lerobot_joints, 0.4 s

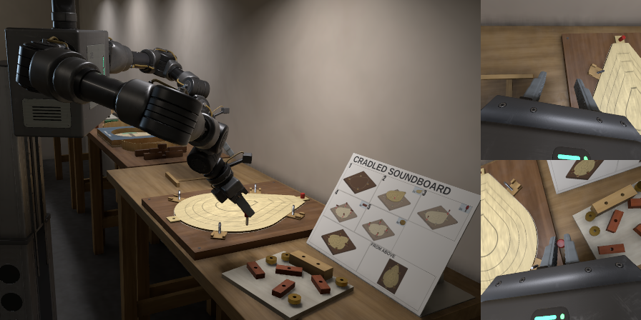R joints 79 39 -106 113 -41 -44 -54, 561 -177 129, 57 21 -79, 35 -94 1, 14. L joints 82 64 -106 119 -46 -45 -42, 532 400 155, 60 8 -80, 13 -99 0, 56. Torso joints 918. Base. Camera 449 -1391 593, 7 96 -26, 100 -6 4
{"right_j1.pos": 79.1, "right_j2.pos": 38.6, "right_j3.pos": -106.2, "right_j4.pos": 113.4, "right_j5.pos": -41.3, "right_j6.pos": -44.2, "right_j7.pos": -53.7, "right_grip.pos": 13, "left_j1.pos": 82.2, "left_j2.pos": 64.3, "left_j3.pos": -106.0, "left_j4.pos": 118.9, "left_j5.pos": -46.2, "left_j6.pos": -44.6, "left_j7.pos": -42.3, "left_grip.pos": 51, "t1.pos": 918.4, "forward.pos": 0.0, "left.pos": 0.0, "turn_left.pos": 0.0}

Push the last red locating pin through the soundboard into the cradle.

{"right_j1.pos": 76.8, "right_j2.pos": 35.3, "right_j3.pos": -108.4, "right_j4.pos": 126.0, "right_j5.pos": -41.2, "right_j6.pos": -50.9, "right_j7.pos": -56.1, "right_grip.pos": 0, "left_j1.pos": 82.0, "left_j2.pos": 64.3, "left_j3.pos": -106.1, "left_j4.pos": 118.8, "left_j5.pos": -45.9, "left_j6.pos": -44.6, "left_j7.pos": -42.5, "left_grip.pos": 51, "t1.pos": 919.1, "forward.pos": 0.1, "left.pos": 0.0, "turn_left.pos": 0.0}
